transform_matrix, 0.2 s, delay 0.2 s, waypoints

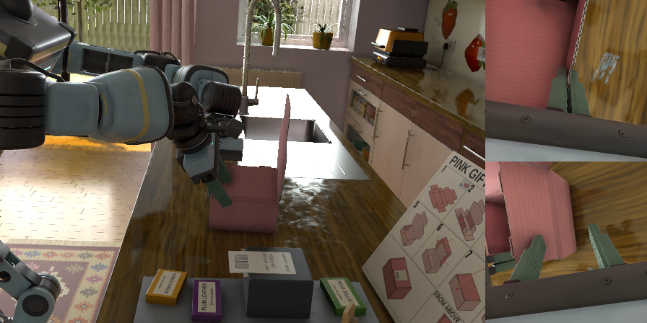R 577 -197 894, 48 30 -83, -1 -94 -34, 57. L 559 -60 830, -3 -39 -92, -100 9 -1, 2. Base. Camera 542 -1144 1270, 6 95 -32, 100 -5 7
right matrix: 0.879 -0.008 0.477 0.577 -0.170 -0.940 0.297 -0.197 0.446 -0.342 -0.827 0.894; gripper: 0.057
left matrix: -0.090 -0.996 -0.026 0.559 -0.918 0.093 -0.387 -0.060 0.387 -0.011 -0.922 0.830; gripper: 0.002
base: 0.000 0.000 0.000

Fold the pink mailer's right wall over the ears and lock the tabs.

right matrix: 0.902 -0.041 0.429 0.580 -0.174 -0.946 0.274 -0.187 0.395 -0.322 -0.860 0.889; gripper: 0.054
left matrix: -0.097 -0.994 -0.042 0.557 -0.919 0.105 -0.381 -0.060 0.383 0.002 -0.924 0.821; gripper: 0.000
base: 0.000 0.000 -0.001
